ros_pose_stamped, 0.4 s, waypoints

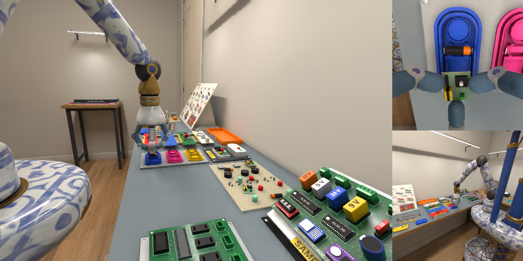R 373 217 49, 1 0 -100, 88 -48 0, 27, tips 0 -24 132, 19 10 132, -18 9 132. Base. Camera 378 -347 265, 23 94 -26, 97 -24 2
pose: {position: {x: 0.3726, y: 0.2173, z: 0.0486}, orientation: {x: -0.861, y: -0.509, z: -0.004, w: 0.000}}
gripper: {position: 0.0272}
thumb: {thumb_x: 0.0000, thumb_y: -0.0236, thumb_z: 0.1323}
index: {index_x: 0.0187, index_y: 0.0100, index_z: 0.1317}
middle: {middle_x: -0.0180, middle_y: 0.0089, middle_z: 0.1317}
base: {forward: 0.0000, left: 0.0000, turn_left: 0.000}

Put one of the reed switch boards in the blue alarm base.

pose: {position: {x: 0.3742, y: 0.2196, z: 0.0209}, orientation: {x: -0.876, y: -0.482, z: -0.003, w: 0.000}}
gripper: {position: 0.0232}
thumb: {thumb_x: 0.0000, thumb_y: -0.0222, thumb_z: 0.1316}
index: {index_x: 0.0172, index_y: 0.0074, index_z: 0.1302}
middle: {middle_x: -0.0167, middle_y: 0.0079, middle_z: 0.1309}
base: {forward: 0.0001, left: -0.0001, turn_left: 0.000}
